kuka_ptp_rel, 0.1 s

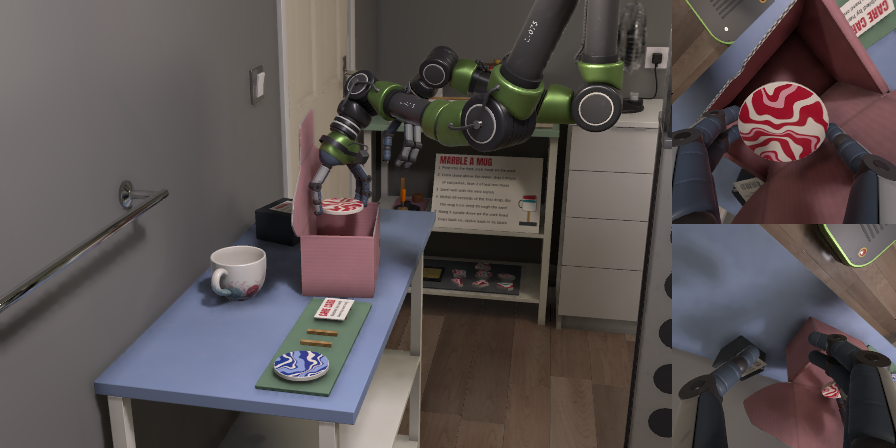R joints 0 -9 117 -18 -68 -128, 495 -225 205, 22 22 -95, -71 71 0, 54, tips 0 -36 146, 12 35 146, -12 35 146. L joints -32 19 78 -40 -91 -99, 553 13 164, 0 1 -100, 61 79 0, 89, tips 0 53 146, 12 -53 147, -12 -53 147. Torso joints 784. Base. Camera 29 1607 702, 30 -90 -33, -95 -31 -2

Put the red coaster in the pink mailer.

R: GRIP(53.9)
L: PTP_REL {A1 0.08, A2 0.26, A3 -3.40, A4 -0.11, A5 2.47, A6 1.96}
L: GRIP(74.3)
